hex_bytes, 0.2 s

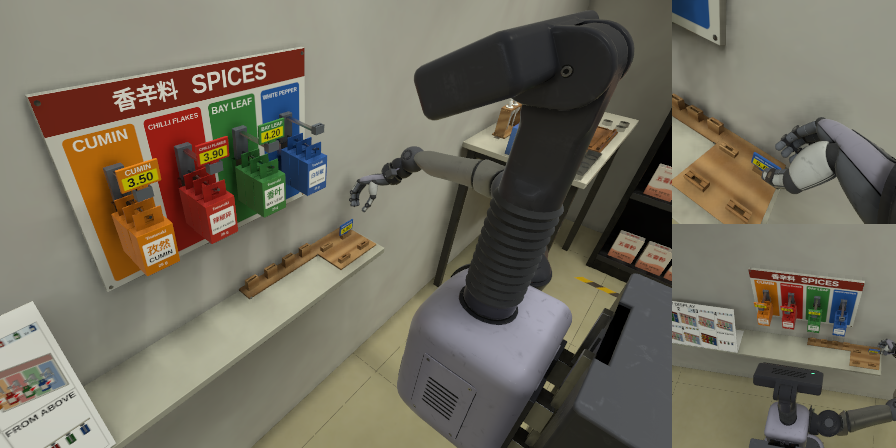R 94 615 954, -31 88 -36, -74 1 67, 27, tips 13 20 105, 17 59 105, 4 59 105, -11 59 102. Base. Camera 1522, 3 58 81, 100 -4 0

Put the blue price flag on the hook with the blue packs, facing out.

7A58B08F2800800800AAE800800800800800800800800800800800800800800800
